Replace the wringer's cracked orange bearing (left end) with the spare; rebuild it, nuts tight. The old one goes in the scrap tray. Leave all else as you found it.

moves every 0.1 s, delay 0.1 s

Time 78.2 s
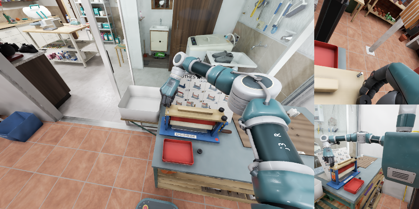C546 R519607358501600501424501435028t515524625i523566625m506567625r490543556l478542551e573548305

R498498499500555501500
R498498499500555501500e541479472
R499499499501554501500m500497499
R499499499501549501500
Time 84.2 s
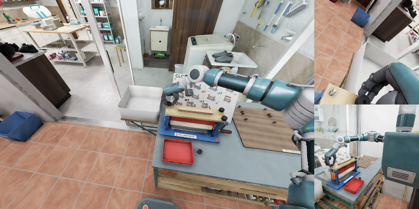C546 R518607358500600502401500517017t514530624i524562627m506561626r490542556l478542551e592551294

R501498498499446500500e455513529
R501499498499445500500
R501499498499445499500
R501499498499446499500t503510497r500501500e437499524
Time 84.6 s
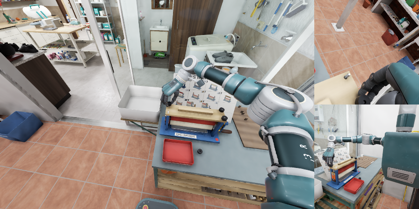C546 R518607358499600502417500443017t514529624i524562626m506561626r490542556l478542551e573556305

R501499498500446499500
R502499499500449498500
R502500498500454498500
R502500499500457498500
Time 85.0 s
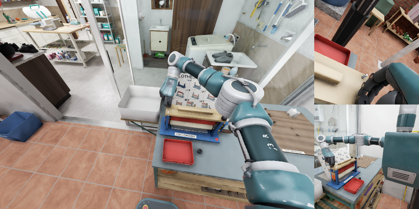C546 R518607358499600501478501403017t514529624i524561626m506560625r490543556l478542551e553554311

R502499499500453498500m500495498e463469501
R502499500500454498500
R501499500500470499500
hold
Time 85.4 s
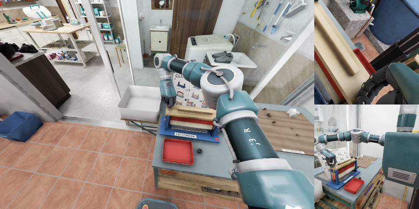C546 R519607358500600501539501408017t514528624i524561626m506560625r490543556l478542551e544545311

hold
hold
R499500499500500500500
hold
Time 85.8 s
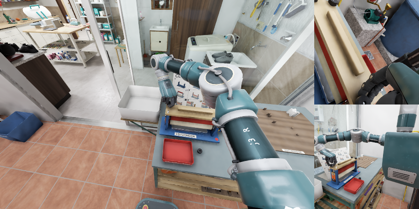C546 R518607358499600500544501410017t514528624i524561626m506560625r490543556l478542551e543545311

hold
hold
R500499500500507499500t502510498i498490497m500496499
R501499500500515499500t501504500i499496499m500499500e497502500
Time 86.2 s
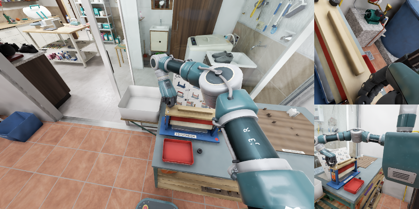C546 R518607358499600500541501409017t514528624i524561626m506560625r490543556l478542551e543545311

R500499500500525500500t500499500i500501500m500500499
R500499500500534500500t501499500m500501500
R500500499499544500500t502498500i500502500m500501500e521515499
R500499499499552500500t501497500i500502500m500501500
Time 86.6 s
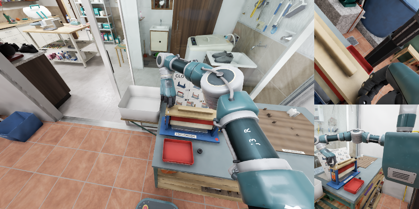C546 R519607359500600501499501400022t514527624i524563626m506564626r490543556l478542551e547548311

R500499498499556501500t501495500i500506500m500503499r500500501l500500501
R499498498499556501500t500497500i499507499m500504498r500498503l500498504e554497488
R499498498499556501500t501500500m500504498r500497504l501497504
R498497498499557501500i500502499r500498507l500499504
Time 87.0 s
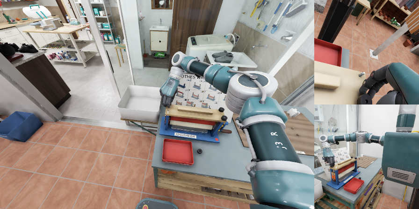C546 R518607358501600501429501429031t514523624i523569626m506568625r490541559l478540554e568547306

R498498498499557501500i500499500m500501501l500500502e553491476
R499497499499556501500t500501500m500499501r500500504l500500502
R498498499499556501500i500499500r500500502e537478474
R498498498499556502500r500500502l500500502e526468476
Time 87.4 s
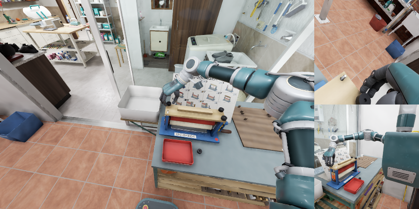C546 R518607359502600501400502500029t515525624i523569626m506569625r490540564l478540556e587541296

R497498498500552502500l500500502
R497499498500548502500e492448487
R497500499499539501500l501500501
R498499499499528501500l501500501
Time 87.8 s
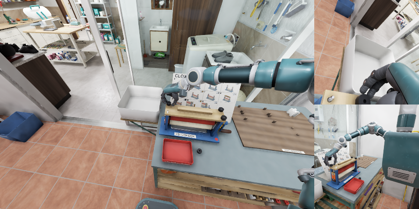C546 R518607358500600500422500562029t515525624i524569625m506569625r490540566l478540558e585520291

R499500499500519500500
R500500499500516500500e471472499
R500499499500516500500e479481499
R499500498500516500500e489491500
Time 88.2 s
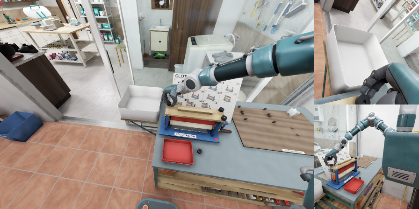C546 R518607358499600500440499580029t515525624i524569625m506569625r490540566l479540559e574508289

R499500498500515499500e493496500
R498500498499518499500e495499501
R497500499499523500500e502506503
R498500499500527500500e510514506
